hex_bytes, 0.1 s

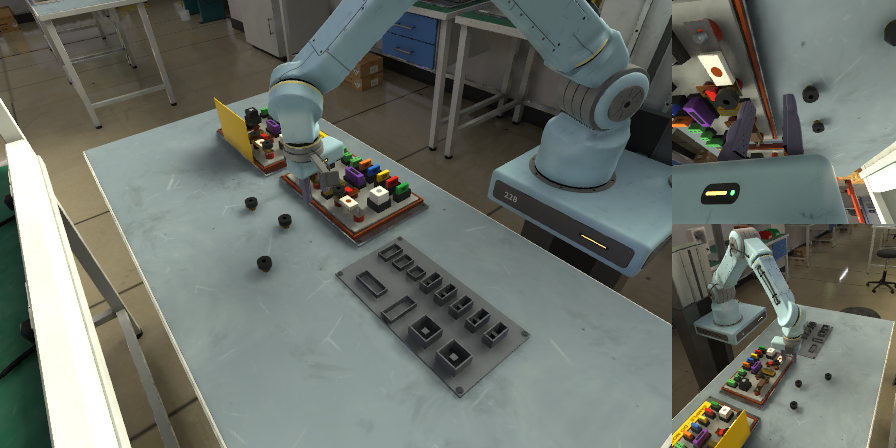R -77 447 611, 0 100 0, -72 1 -69, 33. Base. Camera 533, -4 65 76, 100 6 0

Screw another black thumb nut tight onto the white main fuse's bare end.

7FE86581D8017FE5F289E800800800
